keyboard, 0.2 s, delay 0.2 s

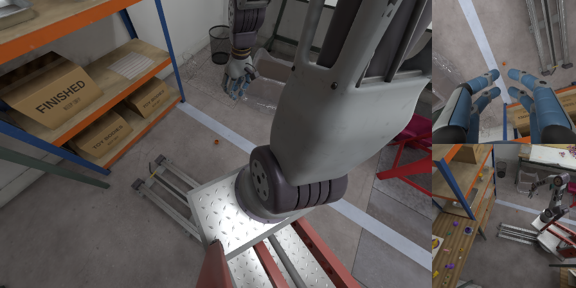R 76 413 455, 1 100 0, -82 1 -57, 13, tips 18 -15 147, 18 14 147, -18 14 147, -18 -14 147. Base. Head -25 62. Camera 1047, 0 88 47, 100 0 0

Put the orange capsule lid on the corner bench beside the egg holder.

> f3
